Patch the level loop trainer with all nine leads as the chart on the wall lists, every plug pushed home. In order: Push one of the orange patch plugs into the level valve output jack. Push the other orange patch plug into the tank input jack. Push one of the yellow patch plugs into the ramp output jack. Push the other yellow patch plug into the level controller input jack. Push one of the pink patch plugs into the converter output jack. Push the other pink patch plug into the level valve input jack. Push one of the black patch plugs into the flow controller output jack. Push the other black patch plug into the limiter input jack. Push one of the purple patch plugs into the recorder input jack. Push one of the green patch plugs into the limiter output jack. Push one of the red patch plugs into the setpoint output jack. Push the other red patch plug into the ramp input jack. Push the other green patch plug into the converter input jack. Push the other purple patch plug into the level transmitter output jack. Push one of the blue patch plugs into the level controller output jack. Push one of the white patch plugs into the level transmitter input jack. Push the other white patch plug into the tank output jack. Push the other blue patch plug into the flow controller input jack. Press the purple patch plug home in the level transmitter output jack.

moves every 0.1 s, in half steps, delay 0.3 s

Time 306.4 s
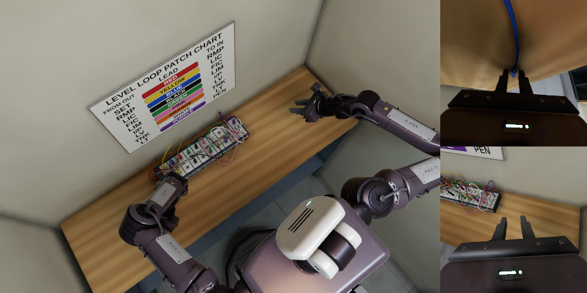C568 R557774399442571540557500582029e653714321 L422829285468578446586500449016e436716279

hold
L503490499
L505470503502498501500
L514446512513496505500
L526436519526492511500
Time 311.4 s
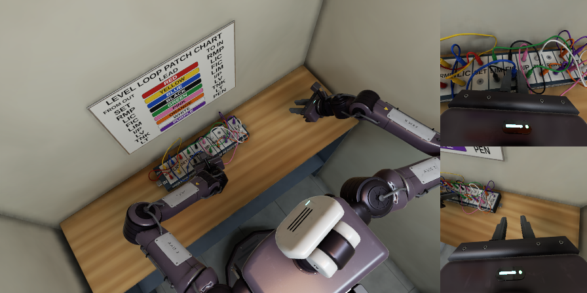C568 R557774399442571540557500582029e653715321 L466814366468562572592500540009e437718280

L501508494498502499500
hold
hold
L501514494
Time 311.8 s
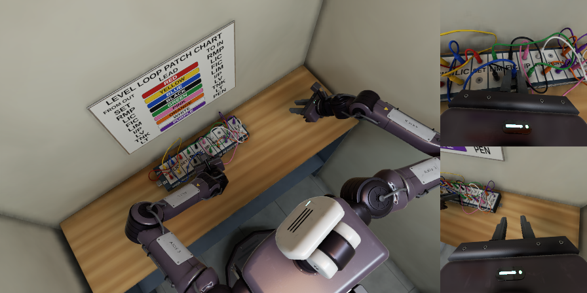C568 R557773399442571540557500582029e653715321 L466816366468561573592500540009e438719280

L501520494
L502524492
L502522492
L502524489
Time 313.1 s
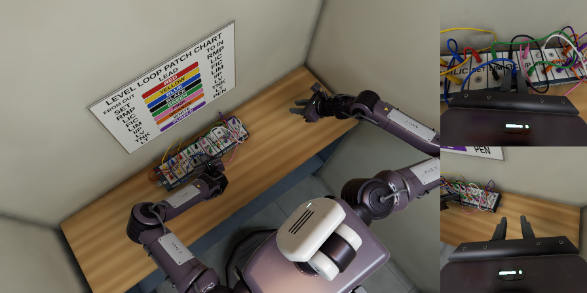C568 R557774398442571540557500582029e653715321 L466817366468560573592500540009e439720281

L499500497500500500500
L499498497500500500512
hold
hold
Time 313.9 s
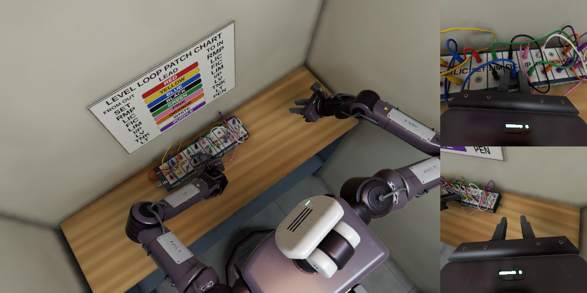C568 R557774399442571540557500582029e653715321 L466817366468561573592500540021e439719281

L517450459
L525428441502500501529
L528410428
L526404423500500500500e457494438
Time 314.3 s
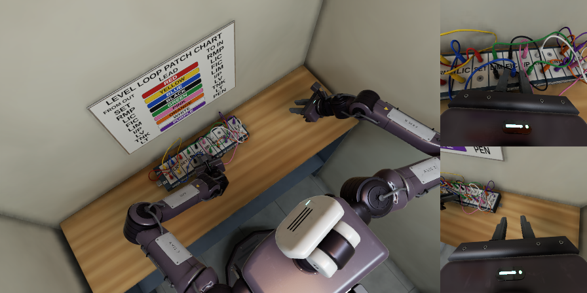C568 R557774399442571540557500582029e653715321 L467814364468561573592500540021e437718279

L520408429e464514435
L513422441e474536441
L506444457
L502466473
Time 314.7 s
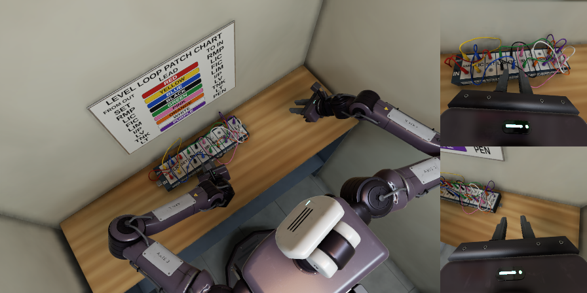C568 R557773399442571540557500582029e653715321 L472799351469561573592500540021e428714268

L499484486
L500494493
L500498496
hold
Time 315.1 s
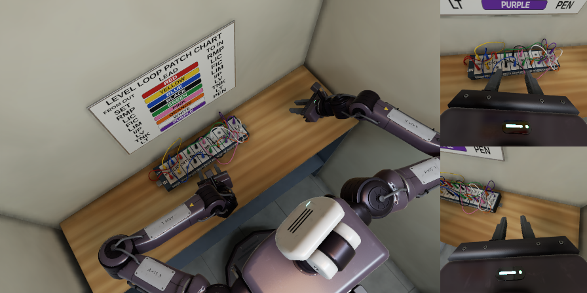C568 R557773399442571540557500582029e653714321 L475784340469561573592500539050e424721258

hold
hold
hold
R487498499500498500493
R467498502498492499500
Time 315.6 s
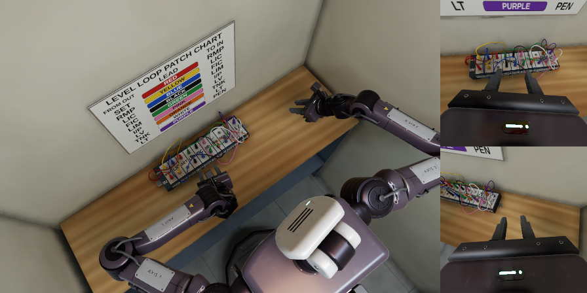C568 R557774399442571540557500582029e653714321 L474782339468561573592500540050e424722257

R437500505499482497500
R412502509499472497500 L499498497
R394506512499466497500
R384512514499462497500
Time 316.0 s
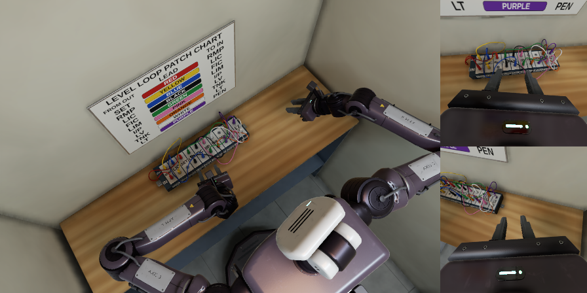C568 R552773399440571537553500585029e652713325 L475782339468561573592500540050e424722257

R381520510500458500500
R386530510499458502500e385470588
R397548507501460503500e376488574
R409562505501462505500e381512558
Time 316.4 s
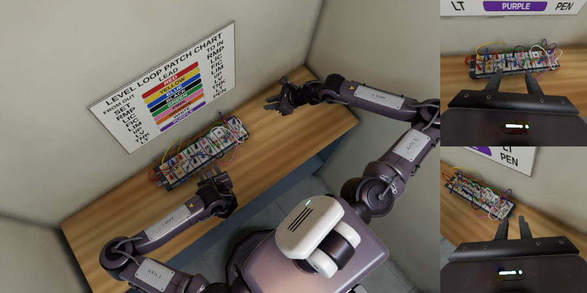C568 R531776403435573522532500595022e637704347 L474782339468561573592500540050e424723257

R436574502501466505500e398530540
R463572500501472505500e421536526
R485556498502484504500
R497532498501492503500
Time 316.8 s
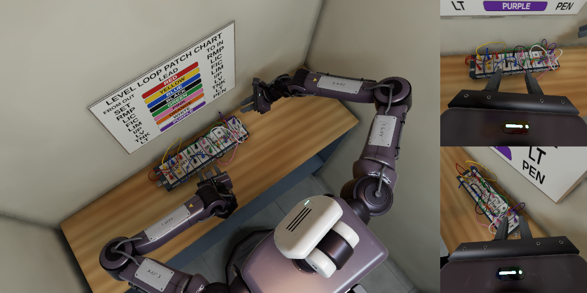C568 R508786406430571501502501600022e612702363 L474783339468561573592500540050e424723257

R502514497
R502506497
hold
hold
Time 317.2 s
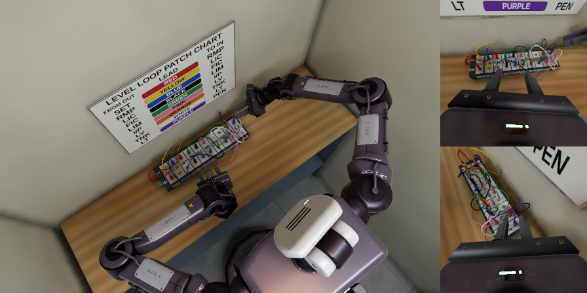C568 R503799406429569490487501599022e601707367 L475782339468561573592500540050e424723257

hold
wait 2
R495510497
R490526497503500499500
R487538495
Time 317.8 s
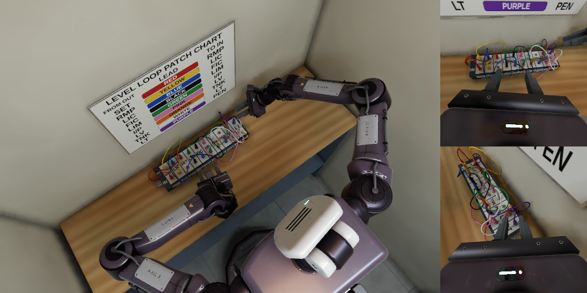C568 R503800406429569490487500599022e601708367 L474783339468561573592500540050e424723257

R487540495
R491540495
R496536495
R498532496
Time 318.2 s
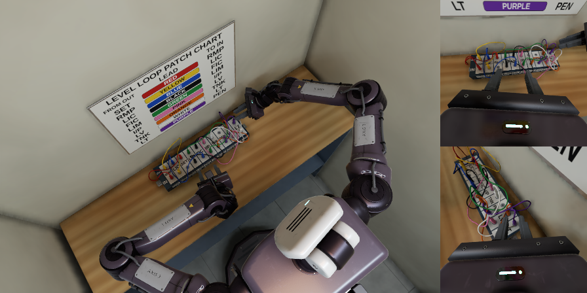C568 R501805406429570491487500599022e598711367 L474782339468561573592500540050e424723257

R500526496
R501518498
R499512497
hold
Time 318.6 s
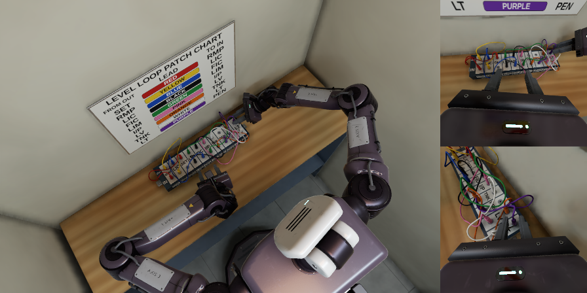C568 R499813406429570491487500599022e593717368 L474782339468561573592500540050e424723257

hold
R501500498500502500478
hold
hold
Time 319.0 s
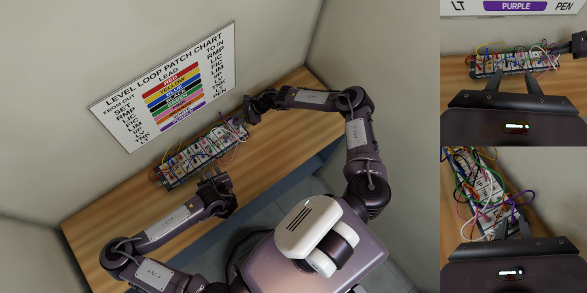C568 R499817406429570491487500599022e592719367 L474782339468561573592500540050e424723257

hold
hold
hold
hold
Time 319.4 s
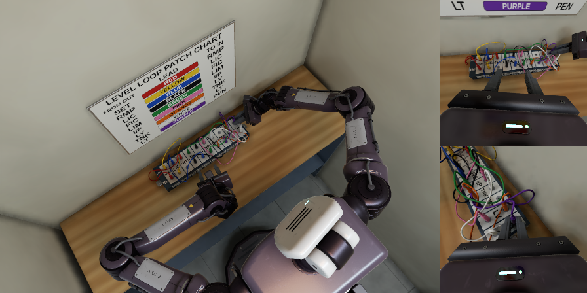C568 R499817406429570491488500599010e592719367 L474782339468561573592500540050e424723257

hold
R503506495
R504512493
R504518493
R504524493
R506524494498498499500
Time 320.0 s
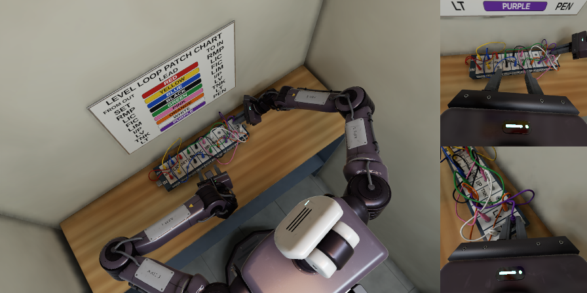C568 R500817406428569492488499599009e592719367 L475782339468561573592500540050e424723257

R508522493
R504522493500500493500
R500520493499500486500
R499512495499500490500
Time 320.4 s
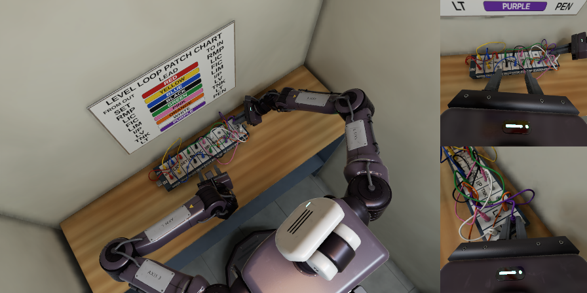C568 R500817406427567491487499599009e592720367 L475782339468561573592500540050e424723257

R500504496498500499500
R502502497
hold
hold
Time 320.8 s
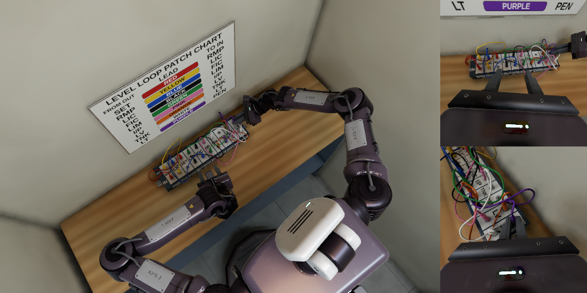C568 R499817406429570491487499599009e591719367 L475782339468561573592500540050e424723257

R500498496
R499496497500500500512
R499496497500500500500
hold
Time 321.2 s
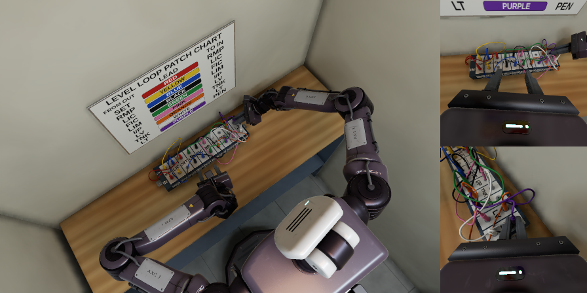C568 R499817406429570491487500599009e592719367 L474782339468561573592500540050e424723257

hold
hold
hold
R502496497
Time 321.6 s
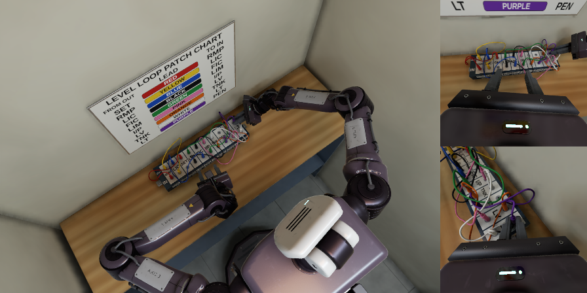C568 R499817406429570491487500599009e592719367 L474782339468561573592500540050e424723257

R510486499
R521472500
R538446501
R555422504500500500529
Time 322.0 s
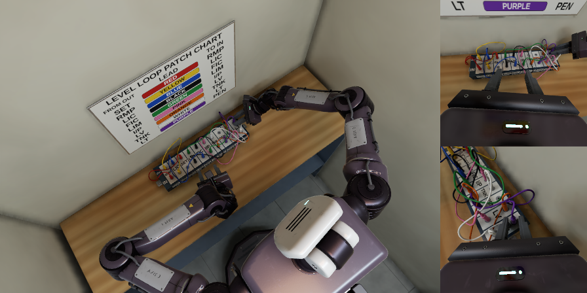C568 R500817406429570491487500599021e592719367 L474782339468561573592500540050e424723257

R567404500
R571398493e584458475
R565404484
R552418477
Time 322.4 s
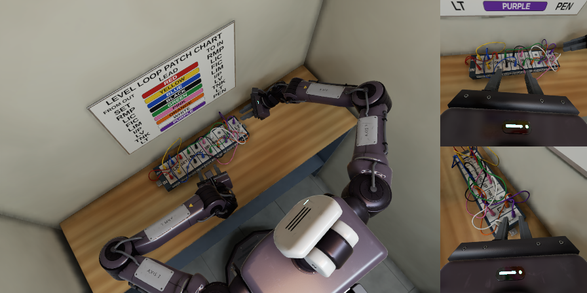C568 R509804407429570491488500599021e602711366 L474782339469561573592500540050e424723257

R534442481
R520464486
R509482492
R503490495
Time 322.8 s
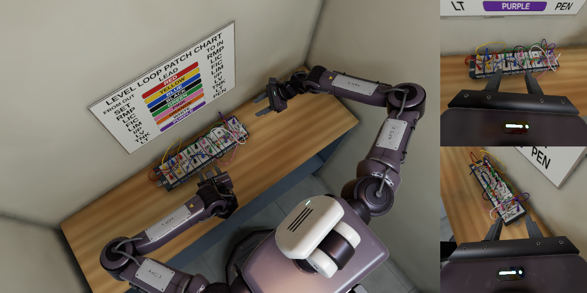C568 R523784404429569492488499599050e621703359 L475782339468561573592500540050e424723257

hold
hold
hold
hold
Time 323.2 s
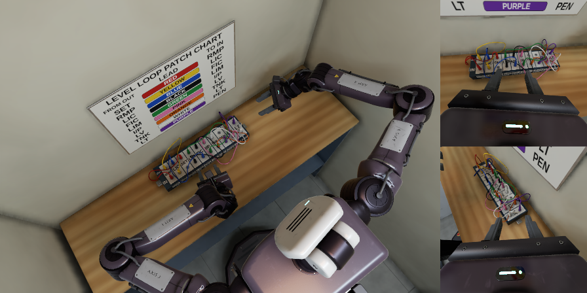C568 R524781403429570491487500599050e625702357 L474782339468561573592500540050e424723257

hold
hold
hold
hold
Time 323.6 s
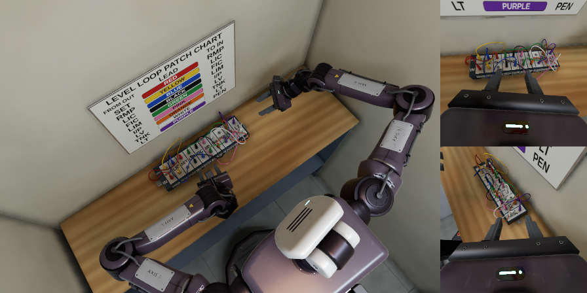C568 R525781403429570491487500599050e625702357 L475782339468561573592500540050e424723257

hold
hold
hold
hold
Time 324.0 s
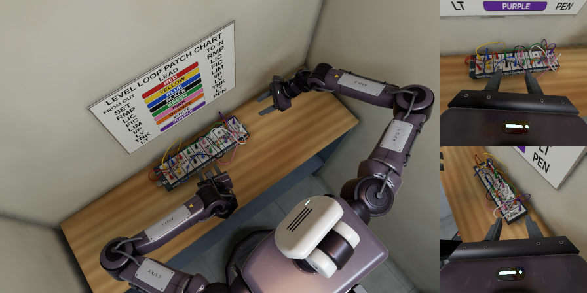C568 R525781403429570491487500599050e625702357 L475782339468561573592500540050e424723257

done
